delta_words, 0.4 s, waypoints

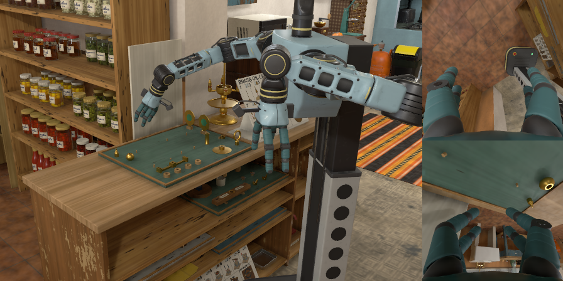R -277 614 1769, -44 89 13, -29 0 -96, 43, tips 19 -29 131, 19 30 131, -19 29 131, -19 -29 131. L 142 416 955, 0 100 0, -16 0 99, 112, tips 19 66 131, 19 -66 131, -19 -66 131, -19 66 131. Base. Camera 751, 1 37 93, 100 -1 0

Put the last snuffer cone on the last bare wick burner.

R left 102 down 58 near 105 tipaway 3 ccw 4 tipleft 10 open 1t500500500i500500500m500500500r500500500 L near 1 tipaway 0 B500500500
